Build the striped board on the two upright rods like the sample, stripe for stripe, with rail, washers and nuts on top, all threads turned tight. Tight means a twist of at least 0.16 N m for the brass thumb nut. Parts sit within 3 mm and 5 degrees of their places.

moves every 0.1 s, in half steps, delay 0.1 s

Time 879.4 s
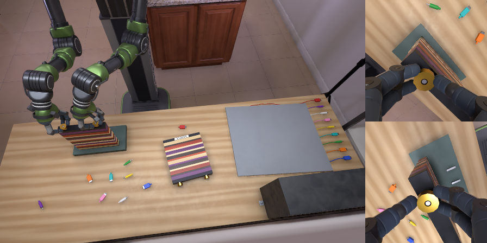C562 R368702349500600500527500596020t500482644i512517646m488519646e361677446 L404702353501600500432501427018t500518643i512484646m488482645e444669444

R501498503500628500500t500521490i500482493m500479492 L501498504501628503500
R502496501499632502500 L501498503501632503500t500486495
R502496501499634502500 L501498504499632502500t500485494i500514495m500513496
R502496501499610504500 L501498504499608502500
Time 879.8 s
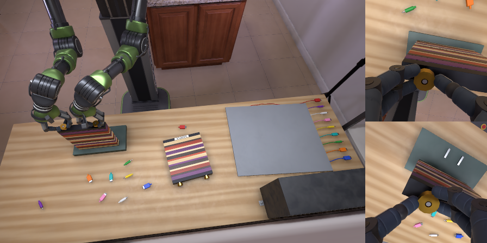C562 R368702349502600501583498556017t500483643i512516645m488519646e365673440 L403702353501600500401501489018t500518643i512484646m488482645e445663436

R502496501499568504500 L501498504501568503500t500482492i500516494m500514495
R502496501499530502500 Lt500480491i500518493m500517494
Lt500479490i500519492m500518493
L502498507500500500500
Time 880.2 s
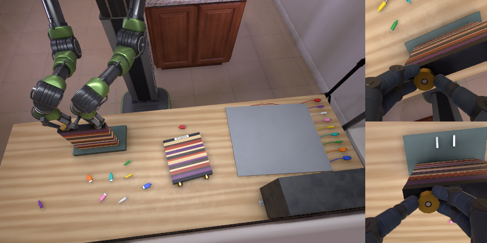C562 R368702349500600500599500511017t500483643i512515645m488519646e367669433 L403702353500600500407500537018t500518643i512484646m488482646e444656430

L503498505
hold
hold
R500496500500498500500t500516493i500487495m500484494 L503498503500496500500t500484493i500515494m500513495
R500496500500492500500t500505498i500495498m500494498 L503498505500490500500t500494498i500505498m500505498
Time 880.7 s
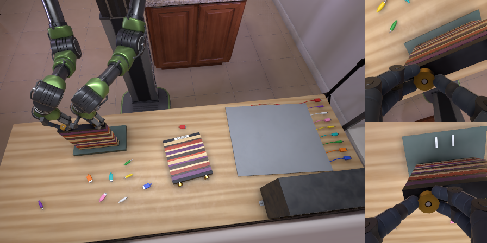C562 R368702349501600500600499510017t500483643i512516645m488519646e367669433 L403702353500600500407500538017t500518643i512484646m488482646e444656429

R500496500500482500500t500499500i500501500m500501500 L503498505500480500500t500501500i500499500m500499500
R502496501499466502500t500499500i500501500m500501500 L503498505500466500500t500501500i500499500m500499500
R502498501497432501500 L503500503499432497500
R502498501498398499500 L504500501499396497500
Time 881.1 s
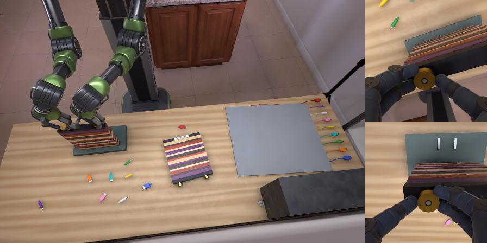C562 R368702349500600500597500523022t500481643i512518646m488521646e367669434 L403702354500600501403499525022t500520643i512482646m488480646e445658431

R502498501500376500500 L502500501498374499500
R501498503500368500500 L501498503497366501500
R502498501498366499500i500497499 L502498501497364501500t500498499
R502498501496372499500i500497499 L502498501497370501500
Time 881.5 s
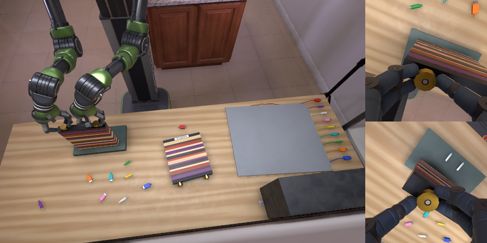C562 R368702349501600502558498582022t500480643i512519646m488521646e364675442 L404702353501600501411501455022t500521643i512482646m488481646e446666440

R502498501496408501500t500502499 L500496500497408501500t500497499
Ri500497499
Rt500502499
Ri500496499
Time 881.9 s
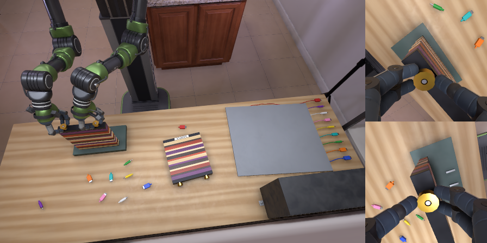C562 R369702349500600500512500599022t500481643i512518646m488521646e360677446 L404702353500600500444500417022t500519643i512482646m488480646e444670445

Rt500502500
L501498503500500500500
R499498502500502500500t500495503i500501501m500497501 L501498503500502500500t500496500i500506498m500506498
R501498503500506500500t500494502i500502501 L501498503500506500500t500487496i500514496m500514496
R501498503500516500500m500500501 L501498503500514500500t500479491i500520492m500520492
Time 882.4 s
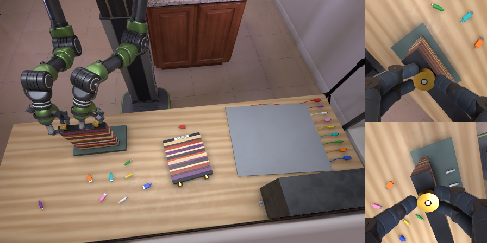C562 R369702349500600500512500599023t500479644i512519646m488520646e360678447 L404702353500600500444500417020t500519643i512483646m488480646e444670445

R501498503500528500500t500509497i500493498m500494498 L499498502500528500500m500519493
R499498502500554500500t500520493i500485495m500487495 L499498504500554500500t500478490i500519492m500519492
R499500502500586500500t500527488i500479492m500480492 L499498504500588500500m500519493
R499498502500614500500t500522490m500481492 L501498504500614500500
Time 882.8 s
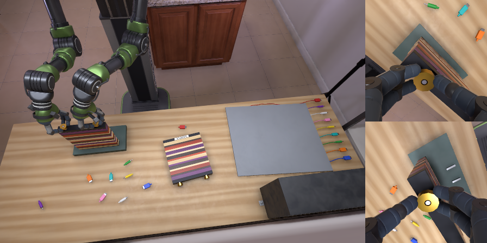C562 R369702349501600500533499594019t500482644i512517646m488519646e361677446 L404702353501600500427501431017t500517643i512485645m488482645e445669444

R501498503500626500500t500522490i500480492m500479492 L501498504501626503500i500518493
R501498503499632502500m500480492 L501498504501630503500
R501498503501632503500 L503498505501632503500
R499496502501610503500 L503498505501610503500
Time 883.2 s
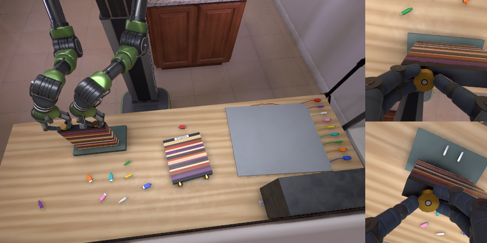C562 R368702349501600500592499539017t500483643i512517646m488518646e366671437 L403702353501600500400501508017t500518643i512485646m488482646e445661434

R499496502499568502500 L503498505501568503500
R499496502499530502500
Rt500520491
hold
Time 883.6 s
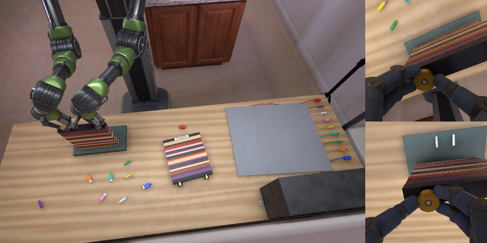C562 R368702349500600500600500510017t500483643i512517646m488518646e367669433 L403702353500600500407500537017t500518643i512485646m488482646e444656430

hold
L503498503
Rt500516494i500485495m500485495 Lt500483493i500514495m500514495
R502496501500496500500t500505498i500495498m500495498 L503498503500496500500t500494498i500505498m500505498
R502498501500492500500t500499500i500501500m500501500 L503498503500492500500t500501500i500499500m500499500
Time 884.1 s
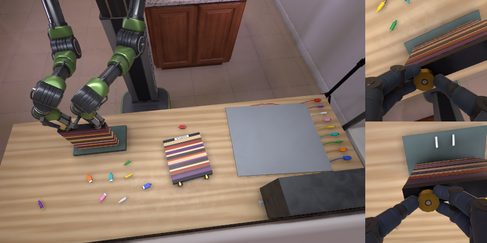C562 R368702349500600500600500509018t500483643i512517646m488518646e367669433 L403702353500600501407499538017t500518643i512485646m488482646e444656430

R501498503500482500500t500498500i500502500m500502500 L503498505500482500500t500502500i500498500m500498500
R501498503500466500500 L503500503500466500500m500499500
R502498501500432500500 L503500503499430497500
R502500501500398500500 L503500503499398497500
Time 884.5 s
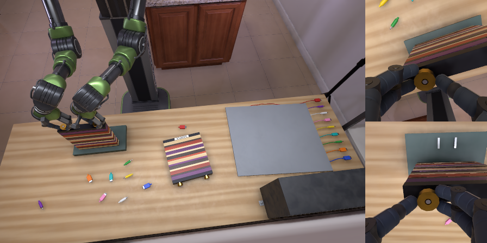C562 R368702349500600500597500523023t500480644i512520646m488520646e367669434 L403702353500600501403499525023t500521643i512482646m488480646e445658431

R501498503500376500500 L501498503498374499500
R501498504498366499500i500498499 L501498503499366502500t500498500
R501498503498364499500 L501498503499364502500t500498499
R500498500496372499500t500501499i500499500 L500498500497372501500t500497499
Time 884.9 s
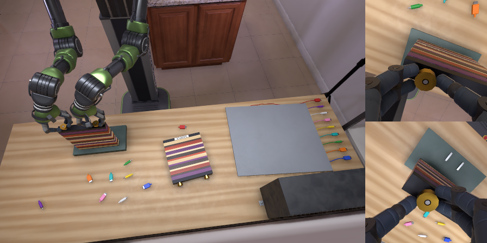C562 R369702349501600501558499582023t500480644i512520646m488520646e364675442 L404702353500600501411501454023t500521644i512482646m488480646e446666440

R500498500496410501500 L500498500497410501500
R500496500496452501500t500502499 Li500501500
R501498503 L501498503500484500500
Rt500501500 L501498503
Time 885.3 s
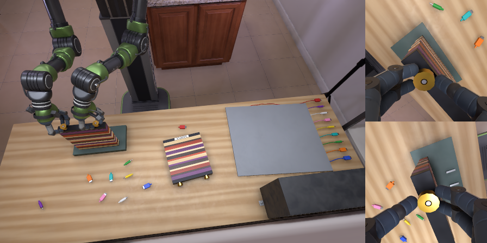C562 R369702349500600500512500599023t500481643i512520646m488521646e360678447 L404702353499600500444500417022t500519643i512482646m488479646e444670445

Li500502499
R501498503 Lm500501499
Rm500499499
Lm500502499
R503498503i500498499 Lm500502500
Rm500498500
Li500502499
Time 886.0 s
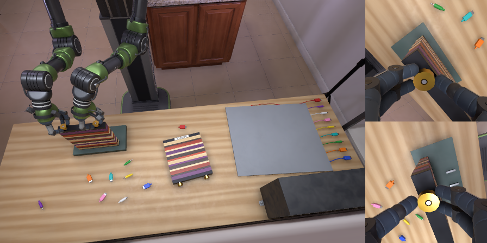C562 R369702349500600500511500599022t500481643i512520646m488521646e360678447 L404702353500600500444500417022t500519643i512482646m488480646e444670445

hold
Rt500501500
Li500503500
hold
R501498503500502500500t500504500i500494499m500494499 L501498503498502499500t500496500i500506499m500506499
R501498503500506500500t500511497i500489497m500489497 L501498503500506500500t500486496i500513495m500514496
R501498503500516500500t500515494i500487495m500486495 L499498502500516500500t500478491i500519492m500520493
R501498503500528500500 L499498502500528500500
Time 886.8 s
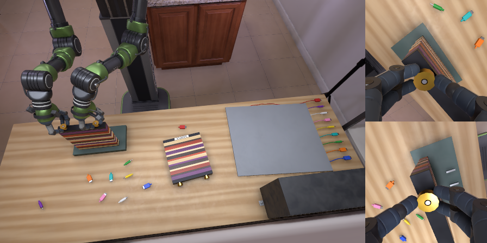C562 R369702349500600500513500599019t500482644i512518646m488518646e360678447 L404702353500600500442500418019t500518643i512484646m488482646e444670445

R501498503502554501500t500517493i500486495m500485495 L501498503500554500500t500480491
R501498503502588501500 L501498504500586500500t500486495i500514495m500514496
R501498503500614500500t500519492i500484495m500483494 L501498504499612502500
R503498503500628500500t500521491i500483494m500481493 L501498504499626502500
